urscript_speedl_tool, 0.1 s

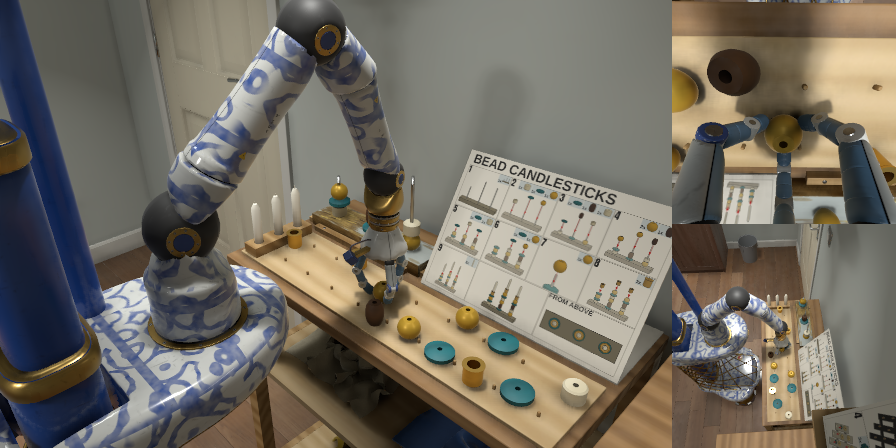R 72 655 933, 0 100 0, -22 0 98, 38, tips 0 -28 146, 23 13 146, -23 13 146. Base. Camera 688, -2 47 88, 100 4 0

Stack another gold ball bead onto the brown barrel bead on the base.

speedl(in_tool([0.002, 0.009, -0.090, 0.00, 0.00, 0.00]), a=5)
rq_move(214)
set_thumb([0.000, 0.000, 0.000])
set_index([0.000, 0.000, 0.000])
set_middle([0.000, 0.000, 0.000])
set_base([0.000, 0.000, 0.00])
